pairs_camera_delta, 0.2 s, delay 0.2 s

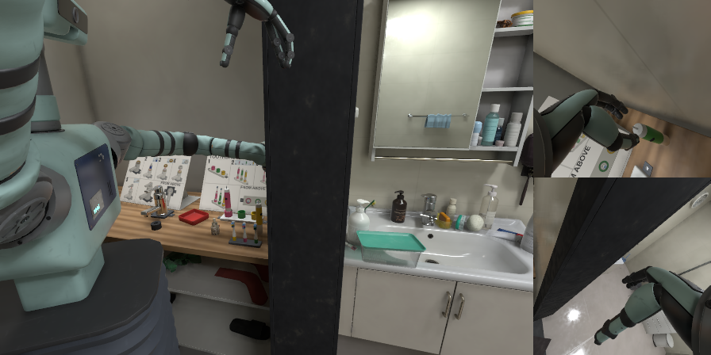R -18 -188 414, 2 95 30, 96 -10 26, 81, tips 13 -10 103, 18 89 104, 3 90 105. L 64 54 1087, 3 95 30, -68 24 -69, 37, tips 13 -15 104, 20 -64 105, 6 -64 105. Base. Camera 1406, -3 -95 -30

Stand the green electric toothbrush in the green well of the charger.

R: position x=+0 y=+0 z=+0 | L: position x=+0 y=+45 z=+16 grip=-7 thumb thumb_x=+0 thumb_y=-5 thumb_z=+0 index index_x=+0 index_y=+5 index_z=+0 middle middle_x=+0 middle_y=+5 middle_z=+0 | base forward=+0 left=+0 turn_left=+0.0
